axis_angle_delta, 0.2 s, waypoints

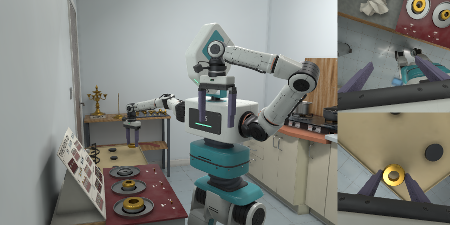R 39 -797 58, 0 0 -100, 21 -98 0, 69. L 286 200 415, 0 1 -100, 0 -100 -1, 128. Base. Camera 1086 923 638, -61 -77 -18, -78 62 -1

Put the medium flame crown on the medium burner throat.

right position: 1.2 1.7 0.4; rotation: -0.40 -0.92 0.03 0.1; gripper: 6.3
left position: 0.0 0.0 0.0
base: 0.0 0.0 0.0
